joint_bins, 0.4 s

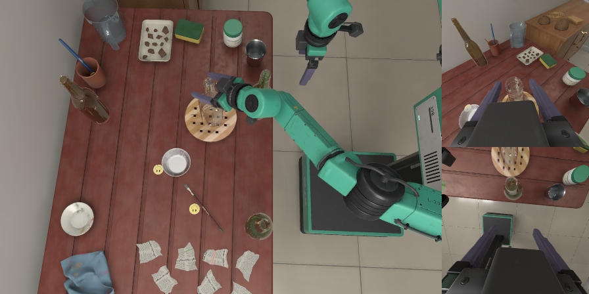R joints -27 132 28 100 -55 79 -153, 413 -219 293, 0 0 -100, 0 -100 0, 80. L joints 95 -11 -117 50 75 -27 47, 676 -180 237, 64 -46 -62, -59 -81 0, 62. Torso joints 724. Camera 605 219 1080, 2 -26 -97, -100 -4 -1

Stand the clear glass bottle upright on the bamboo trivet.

128 128 128 128 128 128 128 255 139 142 129 154 117 124 144 255 128
